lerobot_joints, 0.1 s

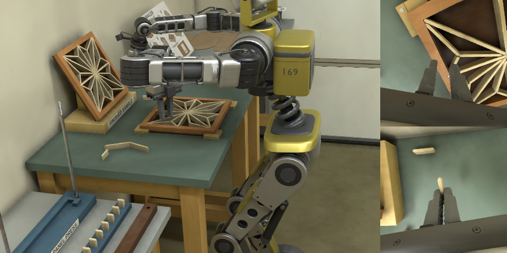R joints 81 42 -79 74 -106 74 24, 607 -261 65, 33 4 -94, 15 -99 1, 5. L joints 99 32 -102 120 -88 80 -129, 343 79 62, 0 0 -100, -60 -80 0, 22. Torso joints 373. Base. Camera -248 1648 815, 28 -86 -43, -96 -28 -6
{"right_j1.pos": 80.6, "right_j2.pos": 41.7, "right_j3.pos": -79.2, "right_j4.pos": 74.5, "right_j5.pos": -106.2, "right_j6.pos": 74.5, "right_j7.pos": 24.3, "right_grip.pos": 4, "left_j1.pos": 98.5, "left_j2.pos": 31.6, "left_j3.pos": -102.2, "left_j4.pos": 120.2, "left_j5.pos": -87.5, "left_j6.pos": 79.7, "left_j7.pos": -129.0, "left_grip.pos": 20, "t1.pos": 373.0, "forward.pos": 0.0, "left.pos": 0.0, "turn_left.pos": 0.0}

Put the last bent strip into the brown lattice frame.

{"right_j1.pos": 80.4, "right_j2.pos": 45.5, "right_j3.pos": -80.7, "right_j4.pos": 89.8, "right_j5.pos": -106.2, "right_j6.pos": 74.3, "right_j7.pos": 28.3, "right_grip.pos": 0, "left_j1.pos": 99.6, "left_j2.pos": 37.1, "left_j3.pos": -102.6, "left_j4.pos": 118.1, "left_j5.pos": -86.3, "left_j6.pos": 80.5, "left_j7.pos": -122.4, "left_grip.pos": 20, "t1.pos": 371.4, "forward.pos": -0.1, "left.pos": 0.0, "turn_left.pos": 0.0}
